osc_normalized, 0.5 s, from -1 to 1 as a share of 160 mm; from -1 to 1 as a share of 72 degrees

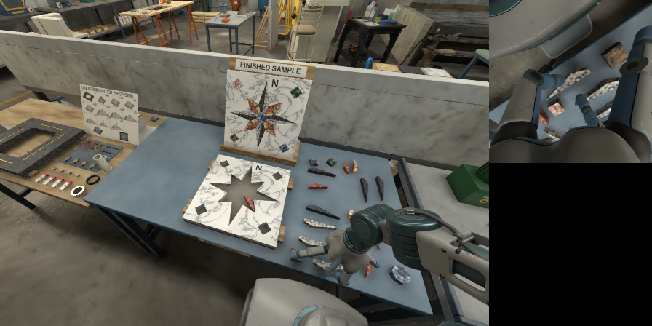R 266 -21 56, 0 0 -100, 98 21 0, 36, tips 0 -28 157, 124 0 138, 0 28 157, -124 0 138. Base. Camera 15 187 693, 65 21 -73, 30 -95 0

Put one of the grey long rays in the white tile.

[-0.016, -0.046, -0.071, 0.002, 0.000, -0.036, 0.54, 0.000, 0.000, 0.000, 0.000, 0.000, 0.000, 0.000, 0.000, 0.000, 0.000, 0.000, 0.000, 0.000, 0.000, 0.000]
